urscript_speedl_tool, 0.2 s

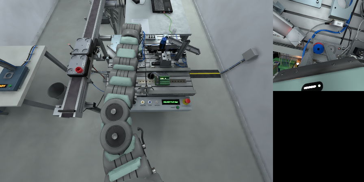R -16 649 515, 0 100 0, 89 0 45, 44. Base. Camera 1495, 0 93 36, 100 0 0

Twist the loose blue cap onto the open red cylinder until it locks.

speedl(in_tool([-0.005, -0.002, -0.022, 0.00, 0.00, 0.00]), a=5)
rq_move(200)
set_base([0.000, 0.000, 0.00])
